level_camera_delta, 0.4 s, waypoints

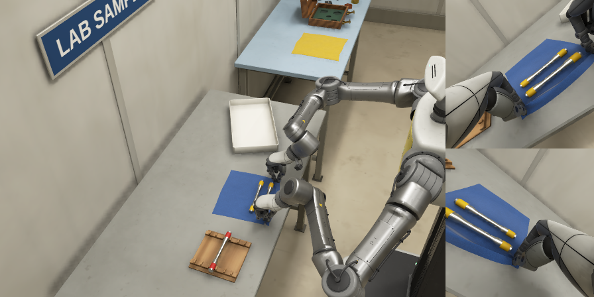R 152 1288 1280, -1 100 0, -92 -1 39, 0, tips 17 40 135, 19 52 135, 7 47 74, -11 43 65. L 99 1283 1071, -1 100 0, 92 1 -39, 0, tips 17 -43 135, 18 -57 136, 7 -49 68, -11 -47 60. Base. Camera 1305, -3 66 75, 100 5 0

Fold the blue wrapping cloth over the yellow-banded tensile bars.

R515496495500500499500t508549471i509458470m500500495r500501496 L500500500500500500501t507455472i510545470m500501501r500500500 B500500500
